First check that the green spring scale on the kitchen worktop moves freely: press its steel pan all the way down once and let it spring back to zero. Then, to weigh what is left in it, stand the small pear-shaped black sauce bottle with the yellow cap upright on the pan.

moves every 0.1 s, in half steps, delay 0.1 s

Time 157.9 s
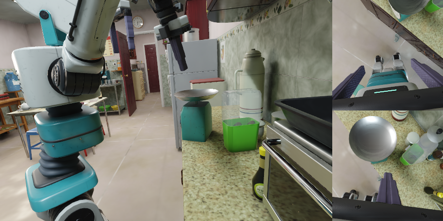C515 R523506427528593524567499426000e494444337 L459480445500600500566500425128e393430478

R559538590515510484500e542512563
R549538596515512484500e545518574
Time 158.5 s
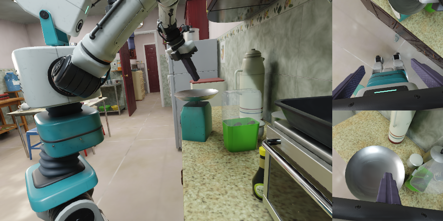C515 R536519455544585530558499418000e506450358 L459480445500600500566500425128e393430478

R505558547e521530550
R505544526e511520526
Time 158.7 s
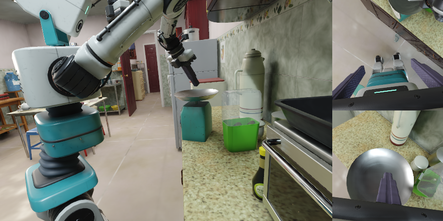C515 R537528462546584530556499417000e510456368 L459480445500600500566500425128e393430478

R503526511502500499500e507514511
R501512504
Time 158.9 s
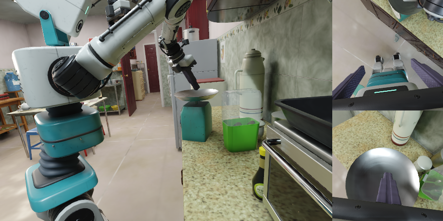C515 R537531463546583530556499417000e511457370 L459480445500600500566500425128e393430478

hold
hold
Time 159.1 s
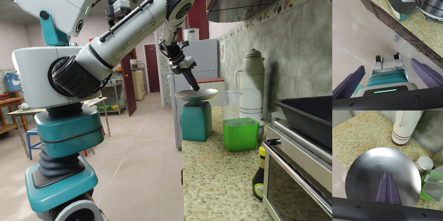C515 R537531464546583531556500417000e511458370 L459480445500600500566500425128e394431478

R498502499
R500512500
R500524500
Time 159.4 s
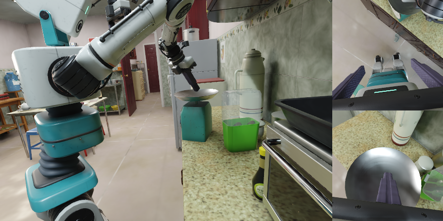C515 R537532464546583531556500417000e511458370 L459480445500600500566500425128e394431478

R500534500
R500538500
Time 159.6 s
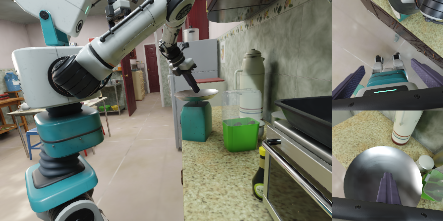C515 R537535464546583531556500417000e512459371 L459480445500600500566500425128e394431478

R500540500e511520505
R500540500e513524504
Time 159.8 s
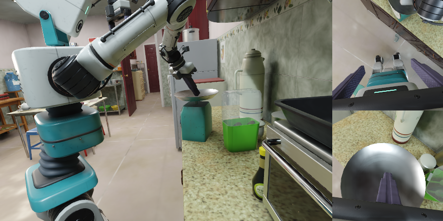C515 R537539464547583531556500417000e513461372 L459480445500600500566500425128e394431478

R498544499e513524506
R498548499
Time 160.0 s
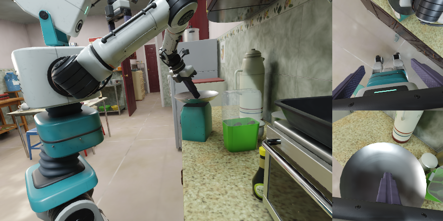C515 R537541464547582532556500417000e514462372 L458480445500600500566500425128e394431478

R500548500
R500546500
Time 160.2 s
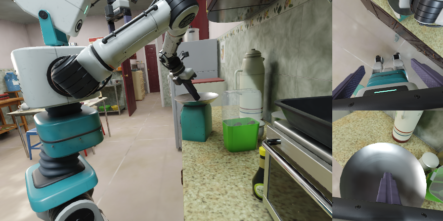C515 R537544464548582532556500417000e514463372 L458480445500600500566500425128e394430478

hold
hold
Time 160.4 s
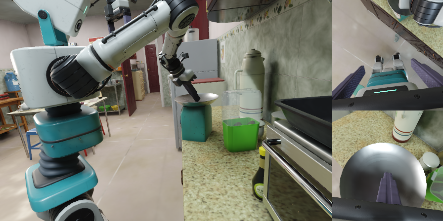C515 R537544464549581532556500417000e514463373 L458480444500600500566500425128e394430478

hold
R500524500
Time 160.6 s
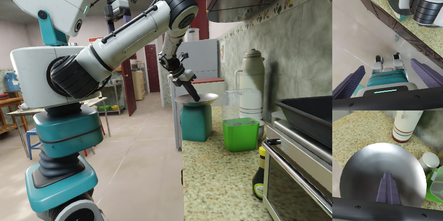C515 R537544464549581532556500417000e514463373 L458480444500600500566500425128e393430478

R500504500
R499472496e498492485
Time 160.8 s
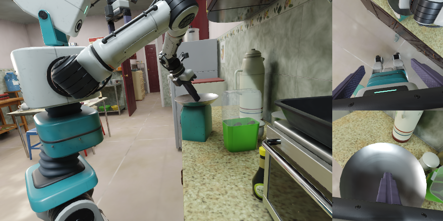C515 R537543464548582532556500417000e514462372 L459480445500600500566500425128e394431478

R500444485e496486472
R506430460499504502500
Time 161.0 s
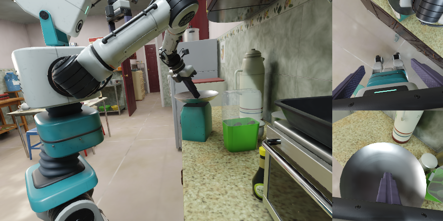C515 R537539463547583531556500417000e514462371 L459480445500600500566500425128e394431478

R508422438501508498540
R508436417501508496540
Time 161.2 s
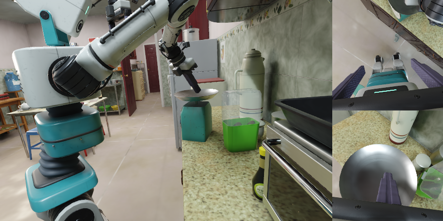C515 R538529456548582530553500416000e512458362 L459480445500600500566500425128e394430478

R510456405501508496540e491502405
R510474397501512498540e492518406
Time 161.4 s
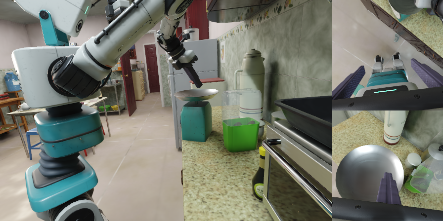C515 R539524448550582530552500415000e511458357 L459480445500600500566500425128e394430478

R509488392499516498540e491524412
R509502392499522496529e489532417
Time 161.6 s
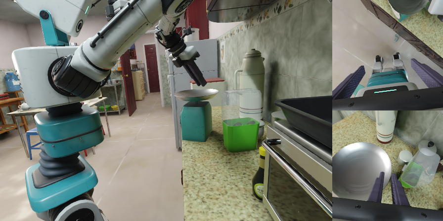C515 R540522437552581528548500412030e510460346 L459480445500600500566500425128e394430478

R509516392499526496500
R511528393499530496500
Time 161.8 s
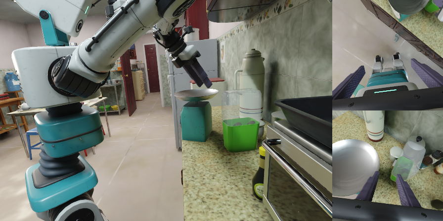C515 R541523422556580522538499408048e508466332 L459480445500600500566500425128e394431478

R515534394499534496500
R518534397501536496500
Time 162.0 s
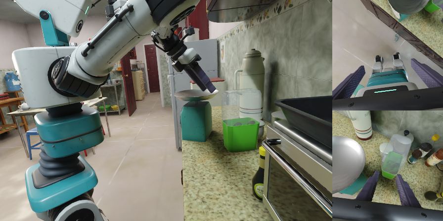C515 R542527411560579516527499404048e507471325 L459480445500600500566500425128e394431478

R521534400499536496500
R523534401499536496500
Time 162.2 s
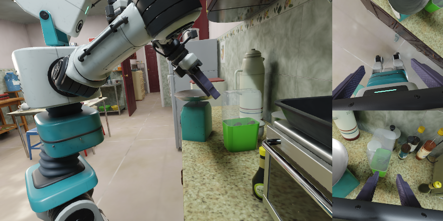C515 R544529403562578510517500401048e506475322 L459480445500600500566500425128e394431478

R523534401499538496500
R524536399499538496500
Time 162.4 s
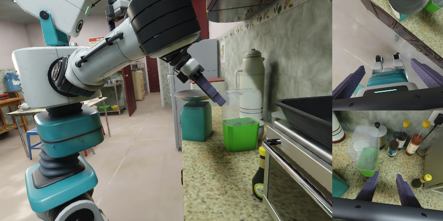C515 R546533392564577502504499400048e505482317 L459480445500600500566500425128e394431478

R523538396499536496500
R519540395499532496500e462616459
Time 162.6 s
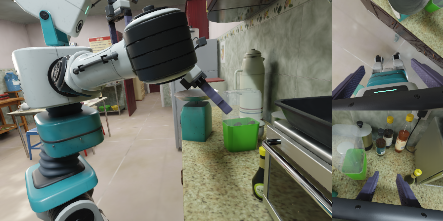C515 R549538378565576492487500401048e501497310 L459480445500600500566500425128e394431478

R516540396499526496500e445618461
R514538404499520498500e436608469
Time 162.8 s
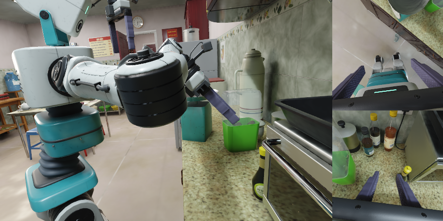C515 R551542367564575486478501402048e495511305 L459480445500600500566500425128e393430478

R508534417499514498500
R506526439
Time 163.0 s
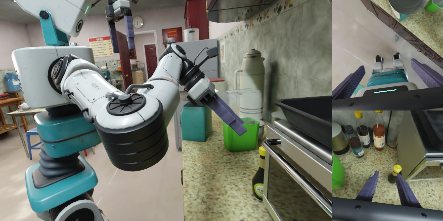C515 R552546358564575483473501404048e488522303 L459480445500600500566500425128e393430478

R502518459e460528488
R501508477e479504492
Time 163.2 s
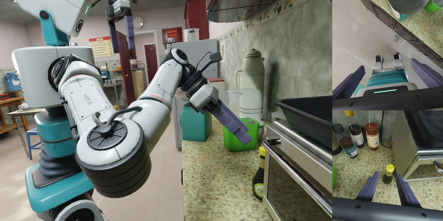C515 R552548355564575482472501404048e485525302 L459480445500600500566500425128e394430478

R500502492498502499500
hold
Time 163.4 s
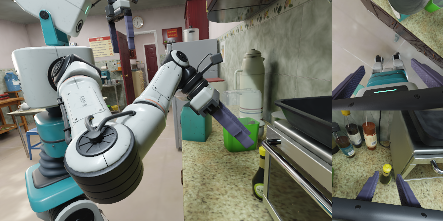C515 R552548353564574482472501404048e482526301 L459480445500600500566500425128e394430478

hold
R509510498500500500496
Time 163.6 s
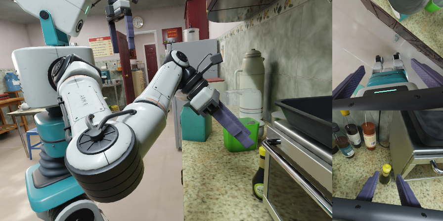C515 R552548353564574481471500404048e482525301 L459480445500600500566500425128e394430478

R518524497
R527540493
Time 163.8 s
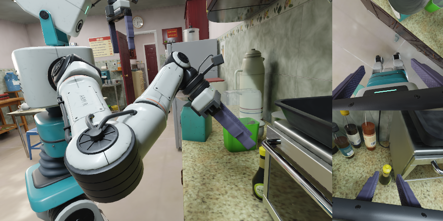C515 R554551352564574481471500404047e482525300 L459480445500600500566500425128e394430478

R536550492
R540554491
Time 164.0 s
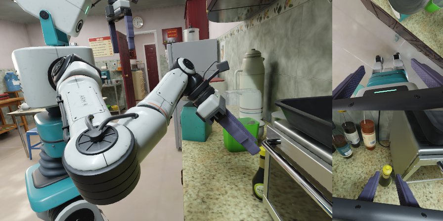C515 R557555352564574481471500404044e481526300 L459480445500600500566500425128e394430478

R538552491
R534546491
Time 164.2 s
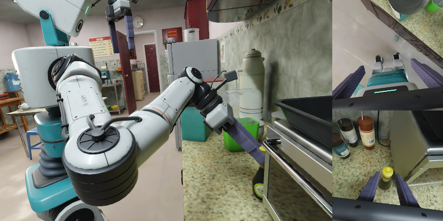C515 R562562350564574481471500404044e481526300 L459480445500600500566500425128e393430478

R527538493500498500475
R520526496
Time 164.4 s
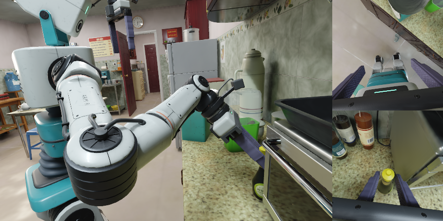C515 R564566350564574481471500404044e481526300 L459480445500600500566500425128e393430478

R513518498
hold
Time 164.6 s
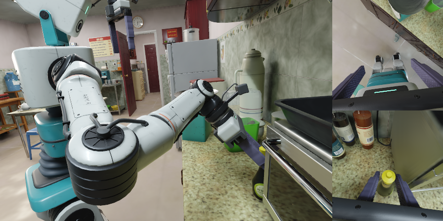C515 R567568349564574481472500404044e481525300 L459480445500600500566500425128e393430478

R502502501
hold
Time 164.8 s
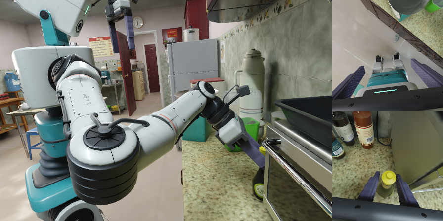C515 R567569349564574481472500404044e481525300 L459480445500600500566500425128e393430478

hold
hold
